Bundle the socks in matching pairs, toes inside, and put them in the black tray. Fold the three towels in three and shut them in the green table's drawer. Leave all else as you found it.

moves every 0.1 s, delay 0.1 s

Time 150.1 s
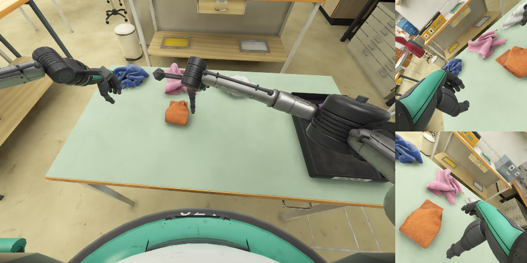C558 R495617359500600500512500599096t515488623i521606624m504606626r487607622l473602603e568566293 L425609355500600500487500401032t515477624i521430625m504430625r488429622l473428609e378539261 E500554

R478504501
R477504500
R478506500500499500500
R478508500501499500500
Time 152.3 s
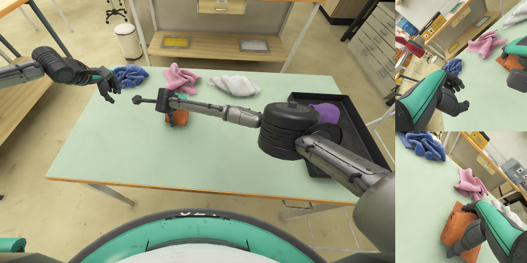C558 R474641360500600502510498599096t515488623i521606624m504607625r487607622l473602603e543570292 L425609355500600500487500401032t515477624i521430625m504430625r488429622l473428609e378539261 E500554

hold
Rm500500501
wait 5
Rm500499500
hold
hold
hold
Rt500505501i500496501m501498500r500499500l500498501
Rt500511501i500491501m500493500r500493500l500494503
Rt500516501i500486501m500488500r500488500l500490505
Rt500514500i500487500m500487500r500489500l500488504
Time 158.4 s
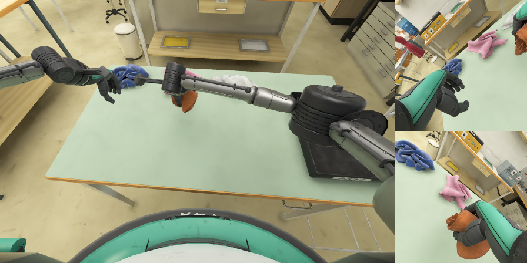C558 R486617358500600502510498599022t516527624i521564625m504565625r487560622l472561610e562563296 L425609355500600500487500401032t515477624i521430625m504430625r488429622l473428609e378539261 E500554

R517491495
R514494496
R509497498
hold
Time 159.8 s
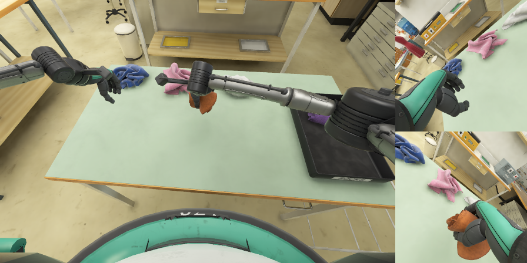C558 R504615352500600502510498599022t516527624i521564625m504565625r487560622l472561610e582562291 L425609355500600500487500401032t515477624i521430625m504430625r488429622l473428609e378539261 E500554

R543500485
R543500485
R543500485e538490476
R543499486e536488475
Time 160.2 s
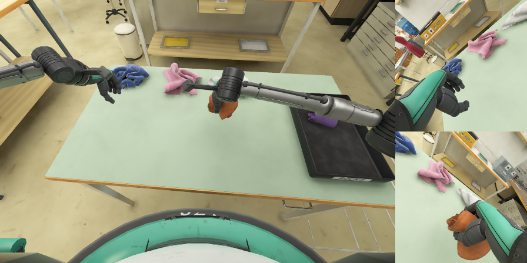C558 R521615346500600502510498599022t516527624i521564625m504565625r487560622l472561610e599560281 L425609355500600500487500401032t515477624i521430625m504430625r488429622l473428609e378539261 E500554

R544499486e535487473
R543500486
R543500486
R543499487
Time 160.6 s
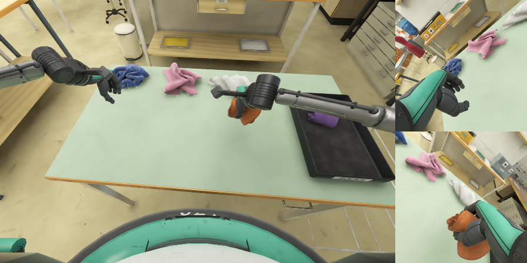C558 R539614340500600502510498600022t516527624i521564625m504565625r487560622l472561610e612554269 L425609355500600500487500401032t515477624i521430625m504430625r488429622l473428609e378539261 E500554

R544500487
R544500487
R544500487
R543499488
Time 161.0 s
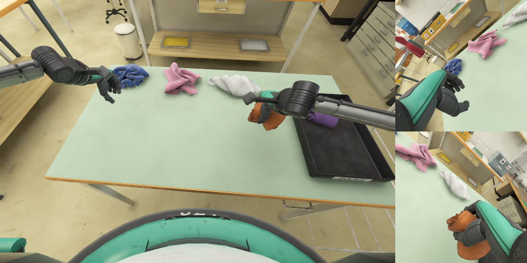C558 R558614334500600502510498600022t516527624i521564625m504565625r487560622l472561610e622547254 L425609355500600500487500401032t515477624i521430625m504430625r488429622l473428609e378539261 E500554

R543500488
R544500488
R544500488
R544500489
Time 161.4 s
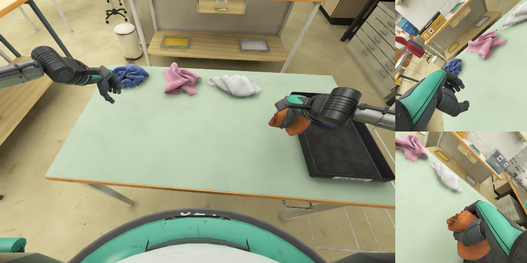C558 R576614329500600502510498600022t516527624i521564625m504565625r487560622l472561610e627538240 L425609355500600500487500401032t515477624i521430625m504430625r488429622l473428609e378539261 E500554

R544500489
R544499489
R544500489499500501500
R545500490
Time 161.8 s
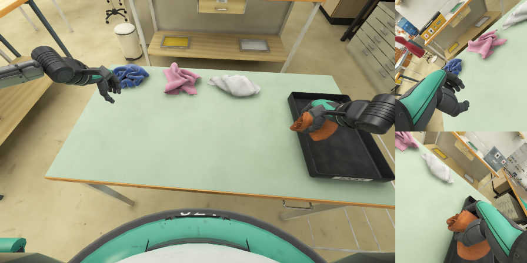C558 R594614325500600502510498600022t516527624i521564625m504565625r487560622l472561610e628530229 L425609355500600500487500401032t515477624i521430625m504430625r488429622l473428609e378539261 E500554

R545502491
R544506491e499492486
R542511492
R540516493
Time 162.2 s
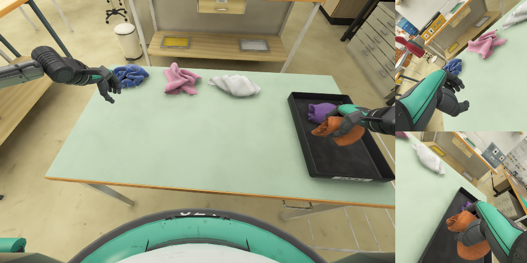C558 R612616321500600501509499600022t516527624i521564625m504565625r487560622l472561610e628527224 L425609355500600500487500401032t515477624i521430625m504430625r488429622l473428609e378539261 E500554

R536524492
R529530494
R517534497
R506535499
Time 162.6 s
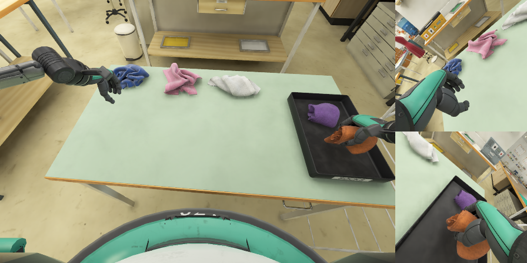C558 R626627318500600501509499600022t516527624i521564625m504565625r487560622l472561610e628529227 L425609355500600500487500401032t515477624i521430625m504430625r488429622l473428609e378539261 E500554

R500530500
R499523500
R500512500
hold
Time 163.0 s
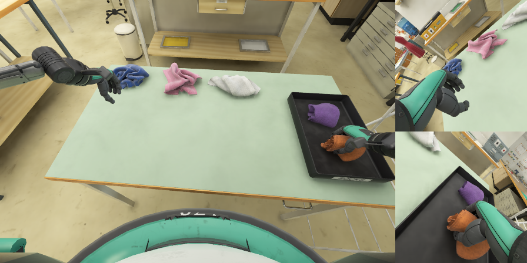C558 R626639318500600501509499600022t516527624i521564625m504565625r487560622l472561610e628534231 L425609355500600500487500401032t515477624i521430625m504430625r488429622l473428609e378539261 E500554

R500500500
hold
hold
Rt499501500
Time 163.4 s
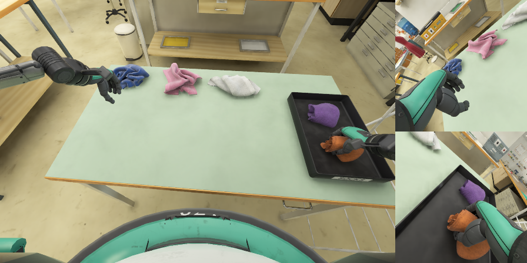C558 R627639318500600501509499600022t516527624i521564625m504565625r487560622l472561610e628534231 L425609355500600500487500401032t515477624i521430625m504430625r488429622l473428609e378539261 E500554

Rt499493501i500508501m500508501r500509501l500509501
Rt499479502i500523502m500522502r500521502l498522501
Rt499471500i500531500m500528501r500534500l499530498
Rt500474498i499527498m500522500l501522497
Rt500486498i499519496m500519497l502513496
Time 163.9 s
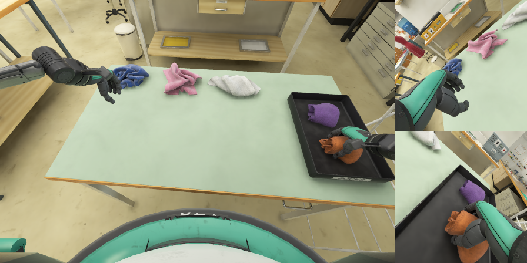C558 R627639318500600501510499600070t515504626i521590627m504588627r487587624l470588610e628534231 L425609355500600500487500401032t515477624i521430625m504430625r488429622l473428609e378539261 E500554

Ri500507498m500513497r500508498l502508496
Ri500500501m500505499
Ri500497501m500498500
Ri500497501m500496501
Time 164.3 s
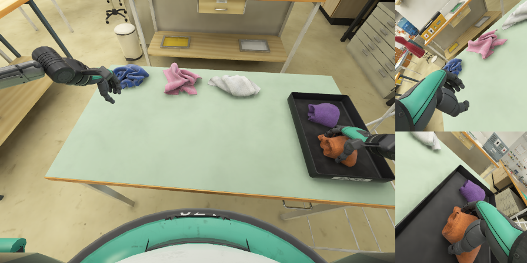C558 R627639318500600501510499600092t515495624i521601625m504602624r487599622l473595607e628534231 L425609355500600500487500401032t515477624i521430625m504430625r488429622l473428609e378539261 E500554

hold
hold
Rm500499500
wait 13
R500499500
R500494500
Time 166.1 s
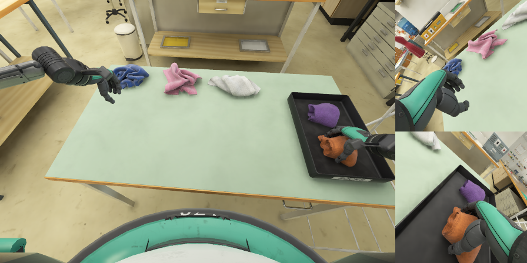C558 R627639318500600501510499600089t515495624i521599625m504599625r487599621l473595607e628534231 L425609355500600500487500401032t515477624i521430625m504430625r488429622l473428609e378539261 E500554

R500489500
R500484500
R500480500
R500477500
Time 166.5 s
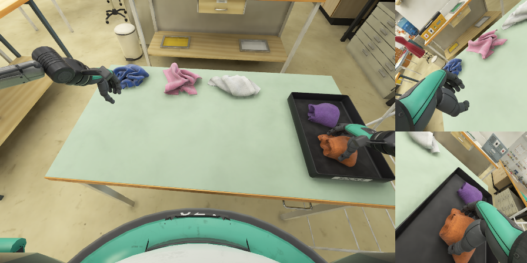C558 R627633318500600501510499600089t515495624i521598625m504598625r487599621l473595607e628531229 L425609355500600500487500401032t515477624i521430625m504430625r488429622l473428609e378539261 E500554

R500475499
R499474499
R499474500
R500476500
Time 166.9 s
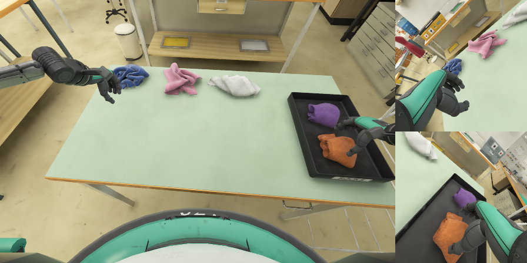C558 R627622318500600502510498600089t515495624i521598625m504598625r487599621l473595607e627526224 L425609355500600500487500401032t515477624i521430625m504430625r488429622l473428609e378539261 E500554

R500479500
R500482500e499497491
R500486500e499498492
R500492500
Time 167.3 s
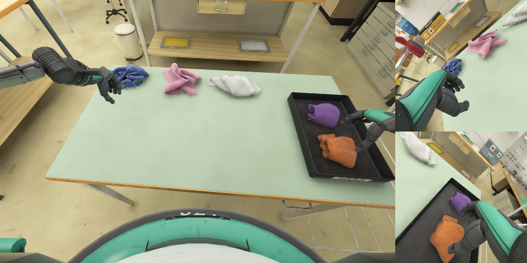C558 R627615319500600502510498600089t515495624i521598625m504598625r487599621l473595607e627524221 L425609355500600500487500401032t515477624i521430625m504430625r488429622l473428609e378539261 E500554

hold
hold
hold
B501501500
B505508496
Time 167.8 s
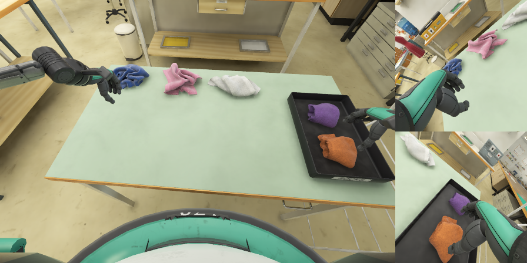C558 R627614318500600501510499600089t515495624i521598625m504598625r487599621l473595607e627524220 L425609355500600500487500401032t515477624i521430625m504430625r488429622l473428609e378539261 E500554

B514520490
B523532484
B529539480
B529541479
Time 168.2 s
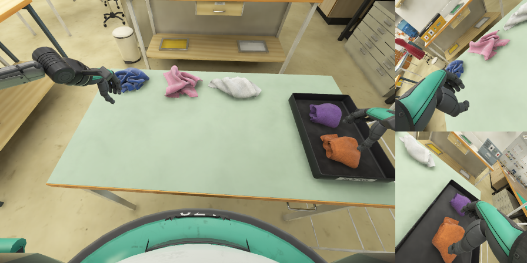C557 R626615319499600502510498600089t515495624i521598625m504598625r487599621l473595607e623524222 L425608355499600500487500401032t515477624i521430625m504430625r488429622l473428609e375539265 E500554

B526536482
B518524488
B508510494
hold
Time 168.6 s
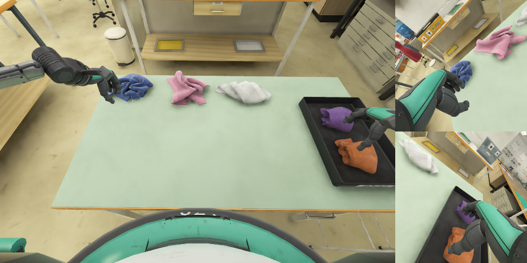C558 R627614318501600501510499600089t515495624i521598625m504598625r487599621l473595607e629523219 L426610355500600499487500401032t515477624i521430625m504430625r488429622l473428609e380539260 E500554

hold
hold
L497502501500500499500
L497502502
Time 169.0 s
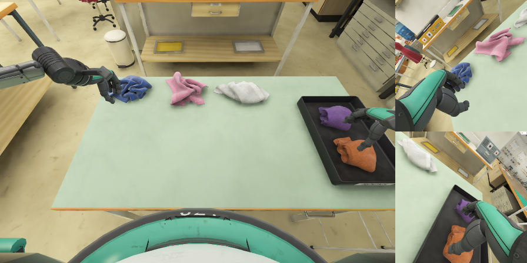C557 R626615318500600502510498600089t515495624i521598625m504598625r487599621l473595607e626524221 L425608355499600500487500401032t515477624i521430625m504430625r488429622l473428609e377539262 E500554

hold
hold
hold
hold
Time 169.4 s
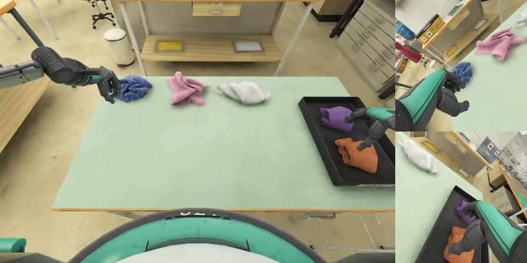C558 R627614318500600501510499600089t515495624i521598625m504598625r487599621l473595607e627524220 L425609355500600500487500401032t515477624i521430625m504430625r488429622l473428609e378539261 E500554

R498499501t500502500m500499500r500499500l499501500
R490499504500499500500t500507500i500494500m500493500r500493500l499493502
R482499508500497500500t500513500i500488500m500488500r500488500l500488502
R474498511500496500500t500513500i500489500m500488500r500487500l500491502
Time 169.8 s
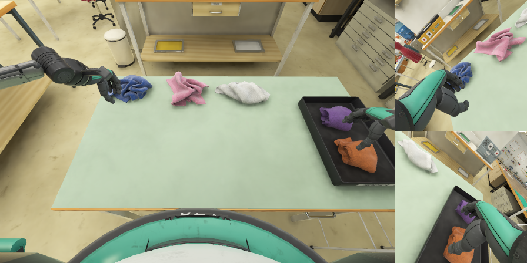C558 R624614319500600501509499600080t515499624i521595626m504594625r487595621l472591608e627524221 L426609355500600500487500401032t515477624i521430625m504430625r488429622l473428609e378539261 E500554

R468498514500495500500t500513500i500489500m500488500r500488500l500491500
R462498517500494500500t500512500i500489500m500488500r500488500l500489500
R459498518500493500500t500511500i500489500m500488500r500488500l500488500
R457498519500493500500t500510500i500488500m500488500r500488500l500495500
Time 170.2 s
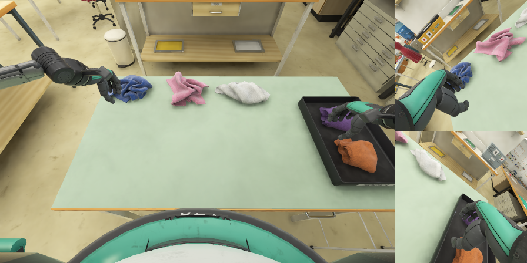C558 R610614325500600501501499600048t515516624i521579626m504578625r487579621l472577609e628529227 L425609355500600500487500401032t515477624i521430625m504430625r488429622l473428609e378539261 E500554

R457499519500493500500t500508500i500495500m500495500r500495500l500496500
R457499519500493500500t500502500i500494500m500495500r500496500
R458498520500493500500t500503500m500498500
R458499520500493499500t500503499i500496499
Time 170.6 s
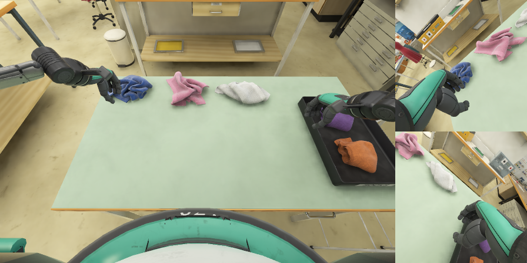C558 R592613333500600501491499600032t515523624i521570626m504569625r487570621l472571609e627536237 L425609355500600500487500401032t515477624i521430625m504430625r488429622l473428609e378539261 E500554

R458499520500494499500t501513497i500493498m500497499
R457499520500494500500t500501500i500498500m500499500
R457499520500493500500t501506499i500496500m500498500
R458500520500493500500t500494502i500503501m500501501e487515533
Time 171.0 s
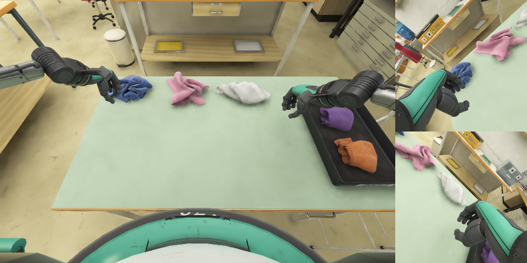C558 R575613342500600500482500598021t515530623i521565625m504567625r487569621l472571609e624544250 L425609355500600500487500401032t515477624i521430625m504430625r488429622l473428609e378539261 E500554

R458500520500493500500t500496501
R458499521500493500500
R458500520500492500500
R458501521501492500500i500501500
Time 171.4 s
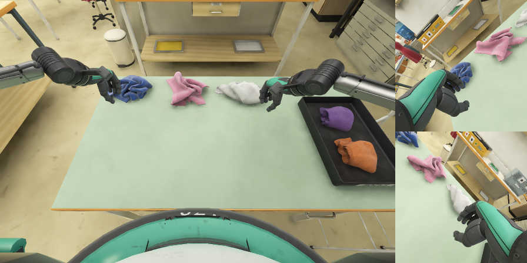C558 R557613350500600500471500596026t515526624i521567625m504568626r487569621l472571609e617550264 L425609355500600500487500401032t515477624i521430625m504430625r488429622l473428609e378539261 E500554

R459502521502492501500
R459503521502491501500
R459505520502491501500
R459508520501491501500e471508527
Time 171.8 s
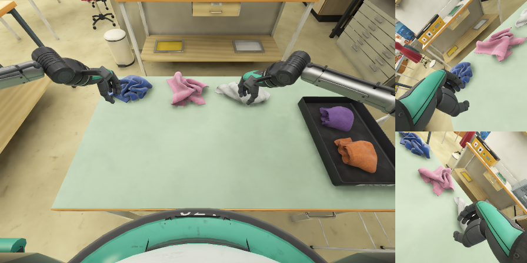C558 R540614359500600501460499591027t515526624i521568625m504568626r487569621l472571609e606556276 L425609355500600500487500401032t515477624i521430625m504430625r488429622l473428609e378539261 E500554

R460509521501492501500e469507526
R460510521502491500500e467507525
R461513520502491500500
R462516521502491501500
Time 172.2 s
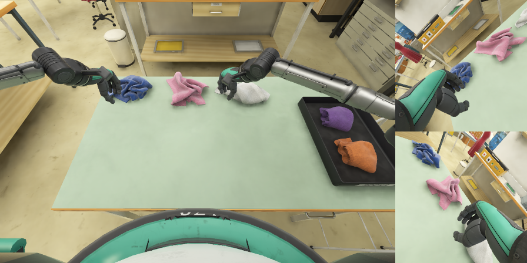C558 R523619368499600502448498586027t515526624i521568625m504568626r487569621l472571609e592559286 L425609355500600500487500401032t515477624i521430625m504430625r488429622l473428609e378539261 E500554

R464518520502491501500
R470523517502494501500
R478526513
R485526509
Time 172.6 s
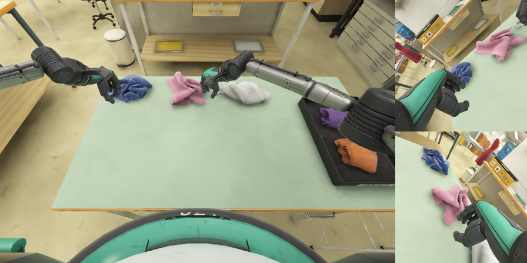C558 R509627376497600503440496580027t515526624i521568625m504568626r487569621l472571609e577563292 L425609355500600500487500401032t515477624i521430625m504430625r488429622l473428609e378539261 E500554

R490521506
R496513503
hold
hold
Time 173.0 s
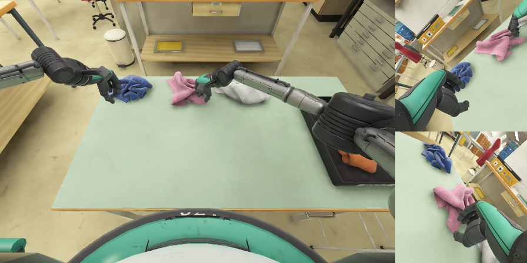C558 R505634378497600504440495580027t515526624i521568625m504568626r487569621l472571609e572565293 L425609355500600500487500401032t515477624i521430625m504430625r488429622l473428609e378539261 E500554

R501500500
hold
R500502501
R499505501
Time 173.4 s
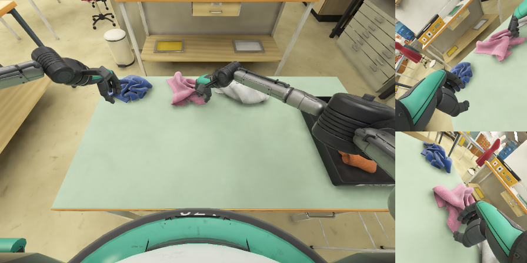C558 R505634378497600504440495580027t515526624i521568625m504568626r487569621l472571609e572566293 L425609355500600500487500401032t515477624i521430625m504430625r488429622l473428609e378539261 E500554

R499508501
R499509501
R499510501
R500510501
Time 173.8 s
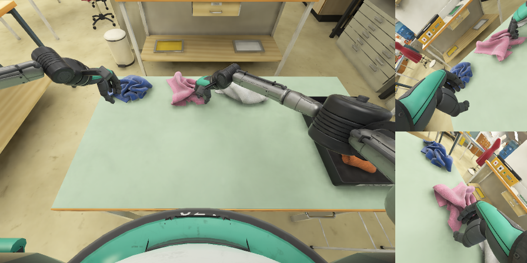C558 R505638379497600504440495580027t515526624i521568625m504568626r487569621l472571609e569567292 L425609355500600500487500401032t515477624i521430625m504430625r488429622l473428609e378539261 E500554

R500509501
R499506501
hold
Rm500501500
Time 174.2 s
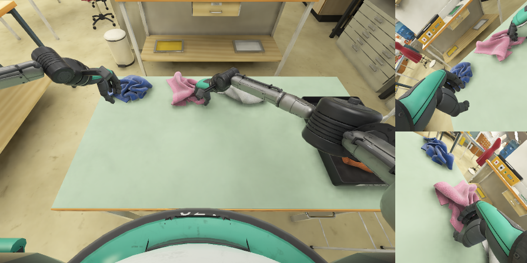C558 R505641379497600504440495580026t515526624i521567625m504567625r487569621l472571609e567568293 L425609355500600500487500401032t515477624i521430625m504430625r488429622l473428609e378539261 E500554

hold
Rm500502500
Rt500502500i500499500m500498500r500497500l500497500
R501502500t500505500i500496500m500496500r500495500l500495500
Rl500495500
Rt500504500i500496500m500496500r500495500l500495500
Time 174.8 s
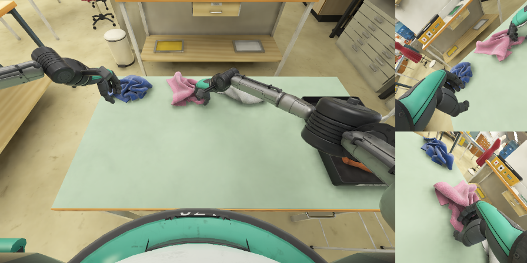C558 R505641379497600505440494580020t515530624i521565625m504564625r487565621l472566609e567568292 L425609355500600500487500401032t515477624i521430625m504430625r488429622l473428609e378539261 E500554

Rt500504500i500496500m500496500r500495500l500495500
Rt500504500i500496500m500496500r500495500l500495500
Rt500504500i500495500m500496500r500495500l500495500
Rt500504500i500495500m500495500r500495500l500495500
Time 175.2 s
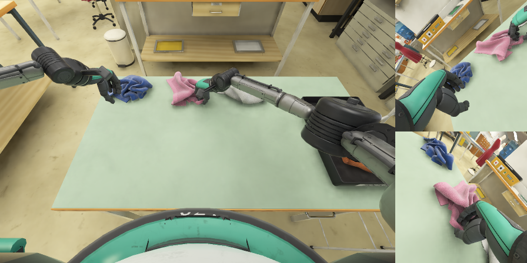C558 R505641379497600505440494580012t515534624i521561625m504560625r487559622l472560609e567568293 L425609355500600500487500401032t515477624i521430625m504430625r488429622l473428609e378539261 E500554

Rt500504500i500495500m500495500r500495500l501495500
Rt500504500i500495500m500495500r500495500l501495500
Rt500504500i500494500m500495500r500495500l500495500
Rt500505500i500494500m500495500r500495500l500495500
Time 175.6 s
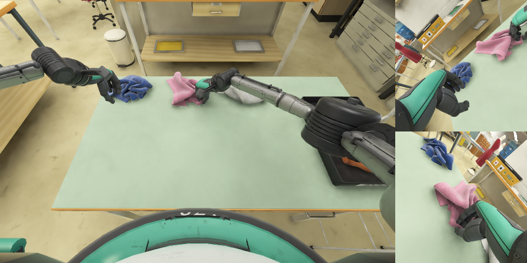C558 R505640379497600505440494580003t515537625i521556626m504555626r487552622l472554609e567568293 L425609355500600500487500401032t515477624i521430625m504430625r488429622l473428609e378539261 E500554

Rt500506500i500493499m500494500r500494500l500495500
Rt500508499i500492498m500494499
Rt500504499i500497499m500493499
Rt501520493i499488496m500494497
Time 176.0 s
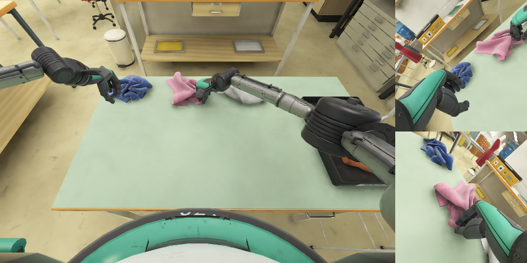C558 R505640380497600505440494580001t515537626i521553626m504552627r487547622l472549609e567568293 L425609355500600500487500401032t515477624i521430625m504430625r488429622l473428609e378539261 E500554

Rt504535484i498480492m501490494
Rt506545474i497474487m501487492
Rt506545475
hold
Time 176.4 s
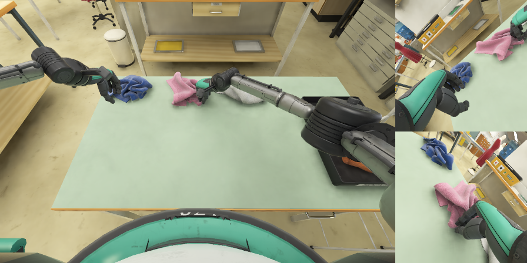C558 R505640379497600505440494580000t516539626i522551626m508552626r487547622l472549609e567568293 L425609355500600500487500401032t515477624i521430625m504430625r488429622l473428609e378539261 E500554

Rm497487493
Ri496476488
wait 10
R501500498
R502497497
R503492497
R502488497e510493502
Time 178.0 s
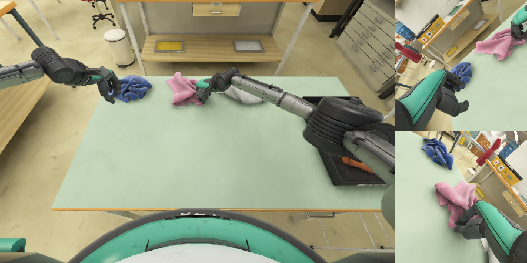C558 R505640378497600504440495580000t516539626i522551626m508552626r487547622l472549609e569567292 L425609355500600500487500401032t515477624i521430625m504430625r488429622l473428609e378539261 E500554

R502486497
R502487497
R502489498
R502491498
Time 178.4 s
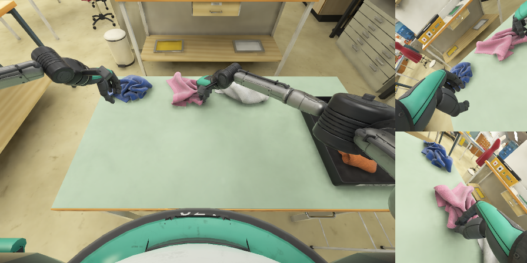C558 R506634377497600504440495580000t516539626i522551626m508552626r487547622l472549609e573565293 L425609355500600500487500401032t515477624i521430625m504430625r488429622l473428609e378539261 E500554

R501495499
hold
R500499500
hold
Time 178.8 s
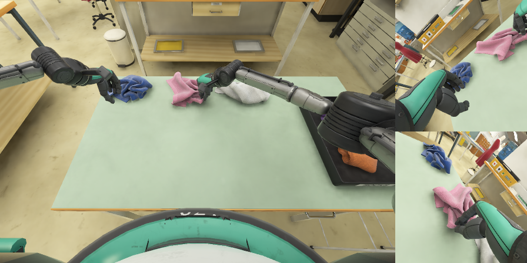C558 R506632377497600504440495580000t516539626i522551626m508552626r487547622l472549609e574564292 L425609355500600500487500401032t515477624i521430625m504430625r488429622l473428609e378539261 E500554

R501499499
R504497496500499500500 L503500499
R507495493 L506500497
R511492490499498500500 L510501496
R514491488 L511501495
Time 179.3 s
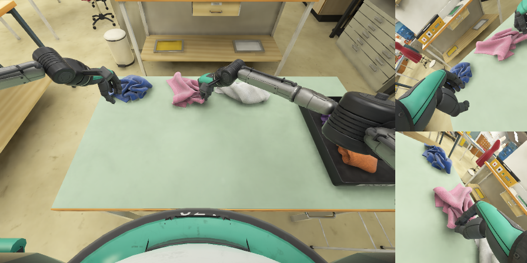C558 R508631375497600504439495579000t516539626i522551626m508552626r487547622l472549609e579564291 L427609354500600500487500401032t515477624i521430625m504430625r488429622l473428609e378539261 E500554

R516490485499498499500 L513501495
R517491483499497499500 L513501495500501500500
R518492481 L514501495
R518494481499498500500 L514501495
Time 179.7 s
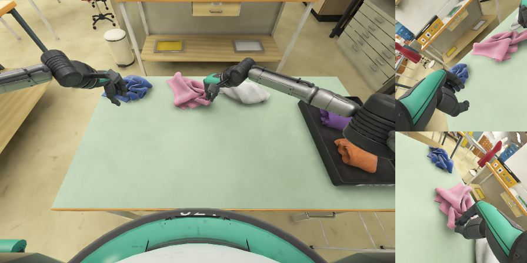C558 R515627369498600503437496577000t516539626i522551626m508552626r487547622l472549609e589562287 L432610352500600500486500401032t515477624i521430625m504430625r488429622l473428609e379540262 E500554

R518495480 L515502494
R518496480498499499500 L514502494
R518497480 L514502494
R517497480 L514501495500501500500
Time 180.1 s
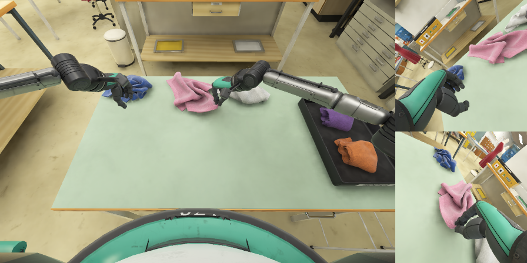C558 R523625361499600502435498576000t516539626i522551626m508552626r487547622l472549609e598561281 L438611350500600500486500401032t515477624i521430625m504430625r488429622l473428609e379541264 E500554

R517497479499500500500e520492486 L514501495
R516498479 L514501494
R515498480499500499500 L513502494
R514500482 L511502495
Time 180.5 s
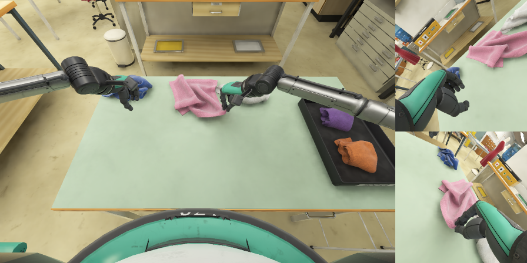C558 R529624352499600501436498576000t516539626i522551626m508552626r487547622l472549609e606558275 L444611348500600500485500401032t515477624i521430625m504430625r488429622l473428609e381542265 E500554

R511499485 L509501496
R508500488499500500500 L508501497
R504500493
R502500498499500500500
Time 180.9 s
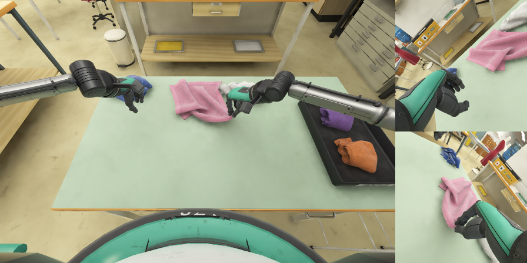C558 R534624347500600501436499577000t516539626i522551626m508552626r487547622l472549609e610557271 L448612346500600500485500401032t515477624i521430625m504430625r488429622l473428609e381543267 E500554

hold
hold
L500499500
L502499500t500497500i500502500m500503500r500503500l500503500
